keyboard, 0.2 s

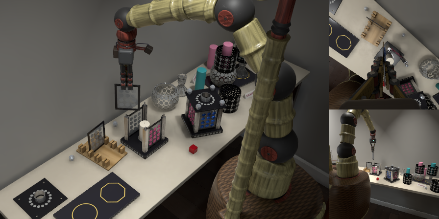R -94 960 1264, 0 100 0, 2 0 100, 2. Base. Camera 2056, 3 65 76, 100 -5 0

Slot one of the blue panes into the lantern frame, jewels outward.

> d20 w12 e8 x2
